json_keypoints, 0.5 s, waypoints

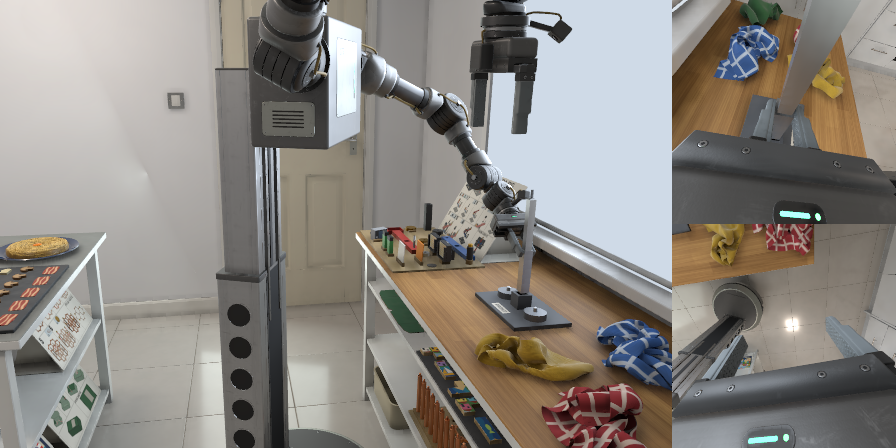R 460 -421 557, 0 0 -100, 48 -88 0, 110. L 586 184 172, 34 -78 -53, -92 -39 -1, 24. Base. Camera 420 -1325 629, -22 94 -26, 97 23 0
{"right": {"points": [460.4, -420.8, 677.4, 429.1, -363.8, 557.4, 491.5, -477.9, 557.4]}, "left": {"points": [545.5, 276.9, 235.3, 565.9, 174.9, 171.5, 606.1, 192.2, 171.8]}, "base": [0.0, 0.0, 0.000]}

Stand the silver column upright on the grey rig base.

{"right": {"points": [459.6, -420.1, 677.9, 428.4, -363.2, 557.8, 490.7, -477.3, 557.9]}, "left": {"points": [544.8, 277.5, 225.4, 576.2, 180.0, 162.0, 594.6, 187.9, 162.1]}}
